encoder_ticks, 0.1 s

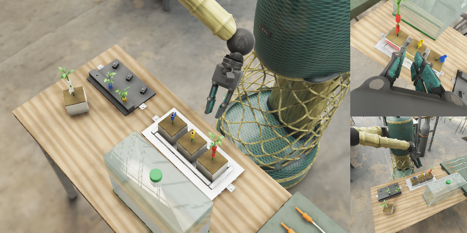R joints 115 15 69 138 49 67 106, 509 168 160, 58 38 -72, 54 -84 -1, 24. Torso joints 587. Camera 973 753 1248, -26 -48 -84, -87 48 -1
3358,2214,2838,3615,2609,2808,3252,24,587

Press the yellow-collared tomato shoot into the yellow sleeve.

3357,2275,2805,3639,2587,2811,3252,24,587
